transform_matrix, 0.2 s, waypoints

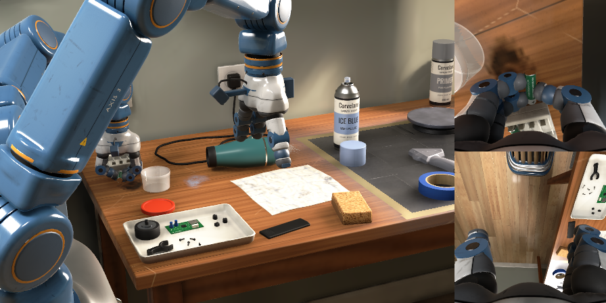R 447 20 295, 0 0 -100, 0 100 0, 115, tips 0 -72 116, 15 70 117, -15 70 117. L 328 661 20, -1 0 -100, -97 24 1, 6, tips 0 15 106, 15 -13 109, -15 -14 109. Camera 5 -1050 712, 31 88 -35, 94 -34 -3
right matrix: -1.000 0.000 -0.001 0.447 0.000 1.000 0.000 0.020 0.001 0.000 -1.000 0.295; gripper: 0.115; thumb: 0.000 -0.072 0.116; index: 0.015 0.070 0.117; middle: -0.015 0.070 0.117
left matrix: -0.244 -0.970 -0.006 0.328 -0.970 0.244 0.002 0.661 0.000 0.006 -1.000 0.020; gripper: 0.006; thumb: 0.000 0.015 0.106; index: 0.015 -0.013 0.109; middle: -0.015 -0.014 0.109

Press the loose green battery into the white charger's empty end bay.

right matrix: -1.000 0.000 -0.001 0.447 0.000 1.000 0.000 0.019 0.001 0.000 -1.000 0.295
left matrix: -0.232 -0.973 0.001 0.328 -0.973 0.232 -0.002 0.665 0.001 -0.002 -1.000 0.037; gripper: 0.000; thumb: 0.000 0.004 0.097; index: 0.015 -0.003 0.101; middle: -0.015 -0.004 0.101
